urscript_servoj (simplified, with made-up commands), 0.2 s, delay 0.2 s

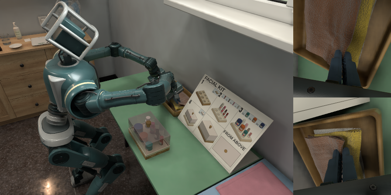R joints 111 38 -121 96 -98 57 -29, 576 -190 68, 43 1 -90, -90 0 -43, 4. L joints 90 11 -92 80 66 -79 -19, 575 -3 66, 43 0 -90, -90 0 -43, 4. Torso joints 247. Base. Camera -47 -1001 823, 37 72 -59, 89 -45 1
right: servoj([1.9394, 0.6580, -2.1052, 1.6769, -1.7044, 0.9902, -0.4991])
right: rq_move(246)
left: servoj([1.5778, 0.1918, -1.6075, 1.3938, 1.1585, -1.3860, -0.3239])
left: rq_move(246)
set_torso([0.247])
set_base([0.000, 0.000, 0.0000])

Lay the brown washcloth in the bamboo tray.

right: servoj([1.9315, 0.6731, -2.1180, 1.7251, -1.7373, 0.9869, -0.4569])
right: rq_move(252)
left: servoj([1.5596, 0.2007, -1.6158, 1.4360, 1.1498, -1.3935, -0.2902])
left: rq_move(252)
set_base([0.000, 0.000, 0.0001])
